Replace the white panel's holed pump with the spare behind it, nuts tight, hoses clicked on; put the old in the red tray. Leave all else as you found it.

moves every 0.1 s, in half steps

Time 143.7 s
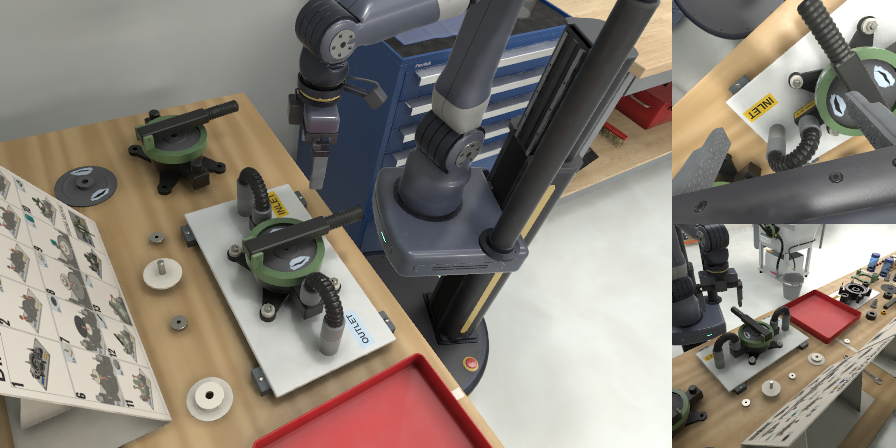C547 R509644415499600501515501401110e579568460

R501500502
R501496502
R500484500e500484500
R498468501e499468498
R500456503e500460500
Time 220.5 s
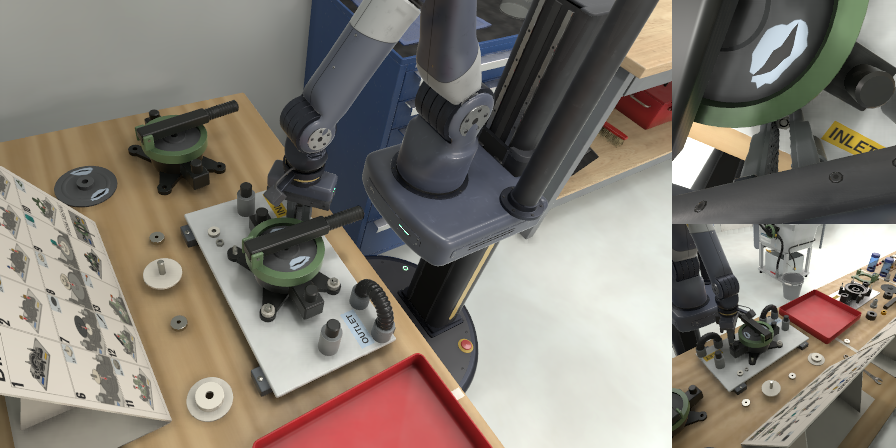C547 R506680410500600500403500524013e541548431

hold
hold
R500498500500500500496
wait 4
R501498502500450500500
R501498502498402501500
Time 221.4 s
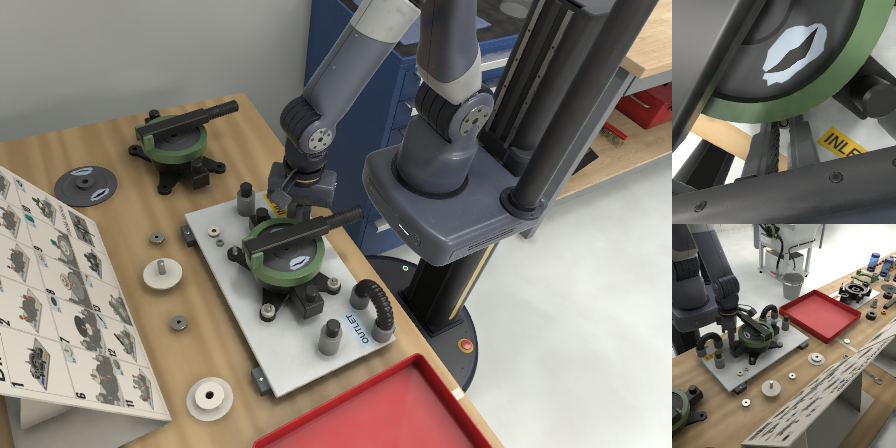C547 R506680410500600500400500500012e542548431

R501498502498386501500
R501498502500386500500
R501498502500384500500
R501498502500384500500
R501498502500384500500
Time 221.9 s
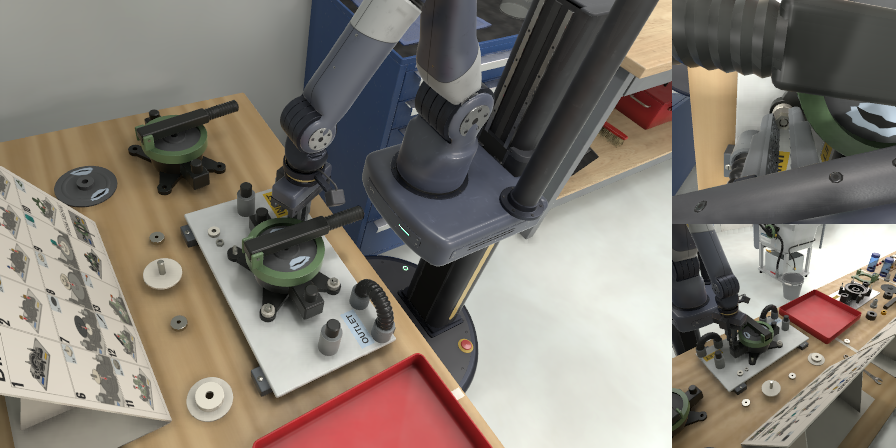C547 R506680410500600500453500412012e542548431

R501498502500386500500
R501498502500384500500
R501498502500384500500
R501498502500386500500
R501498502500386500500
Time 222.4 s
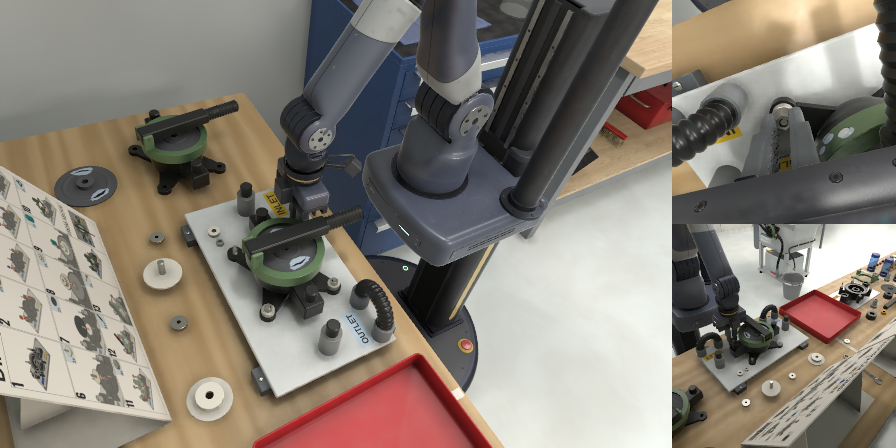C547 R506680409500600500556500417012e542548431

R501498502500382500500
R501498502500384500500
R500498503500384500500
R500498503500386500500
R500498503498386501500
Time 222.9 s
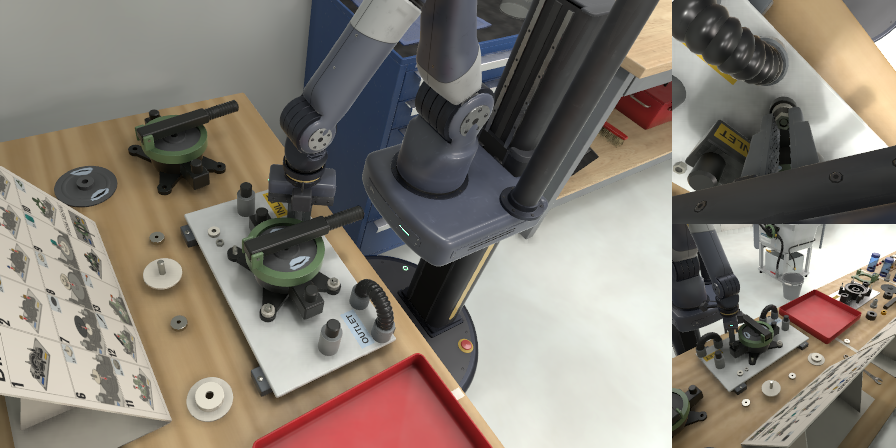C547 R506680409500600500600500502012e542548431

R500498503498386501500
R500498503500384500500
R500498503500384500500
R500498503498384501500
R500498503498384501500
